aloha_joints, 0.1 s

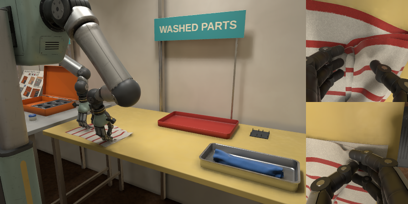R joints 0 42 -54 121 -39 -75 -78, 293 -144 834, 26 0 -97, -97 0 -26, 0, tips 0 -7 145, 23 -3 143, 0 8 149, -23 -4 143. L joints 66 25 -113 104 -61 -37 -10, 387 98 836, 14 2 -99, 99 6 14, 42, tips 0 31 145, 23 -29 146, 0 -29 147, -23 -29 147. Torso joints 893. Base. Camera -477 -919 1281, 82 52 -24, 53 -85 -2
[1.155, 0.431, -1.967, 1.815, -1.070, -0.639, -0.182, 0.33, 0.000, 0.031, 0.145, 0.023, -0.029, 0.146, 0.000, -0.029, 0.147, -0.023, -0.029, 0.147, -0.003, 0.735, -0.937, 2.119, -0.683, -1.305, -1.365, 0.00, 0.000, -0.007, 0.145, 0.023, -0.003, 0.143, 0.000, 0.008, 0.149, -0.023, -0.004, 0.143, 0.893, 0.000, 0.000, 0.000]

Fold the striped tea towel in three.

[1.137, 0.428, -1.976, 1.786, -1.035, -0.645, -0.217, 0.34, 0.000, 0.030, 0.146, 0.023, -0.029, 0.146, 0.000, -0.029, 0.146, -0.023, -0.029, 0.146, -0.003, 0.735, -0.937, 2.118, -0.683, -1.304, -1.365, 0.00, 0.000, 0.007, 0.137, 0.023, -0.003, 0.143, 0.000, -0.005, 0.143, -0.023, -0.005, 0.142, 0.893, 0.000, 0.000, 0.000]
